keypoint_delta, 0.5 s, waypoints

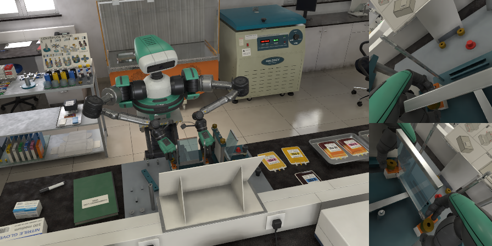R -111 1099 1407, 5 100 3, 67 -1 -75, 34, tips 15 22 124, 24 72 125, 6 71 125, -10 41 66, -22 39 60. L 69 1099 1445, 0 100 6, -44 -5 90, 32, tips 15 -23 125, 24 -70 125, 7 -70 125, -10 -40 66, -21 -39 59. Base. Camera 1187, -2 52 85, 100 4 0

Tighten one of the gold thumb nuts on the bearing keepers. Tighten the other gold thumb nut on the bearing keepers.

R499502491495498502510499535t500500500i500499500m501499500r500500500l500500500 L507499500475498492499501508t500501500i500500500m500500500r500500500l500500500 B500500500
